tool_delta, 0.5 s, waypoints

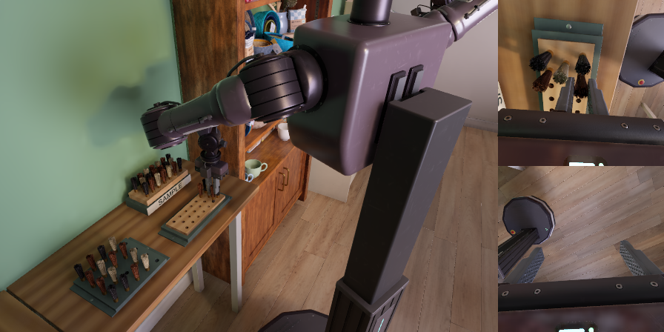R 611 349 1157, 0 100 0, 79 0 61, 110. L -125 751 957, 0 100 1, 87 1 -50, 18. Base. Camera 839, 0 56 83, 100 -1 0

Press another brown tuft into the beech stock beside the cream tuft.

R501500499 L498500492499500499482 B500500500
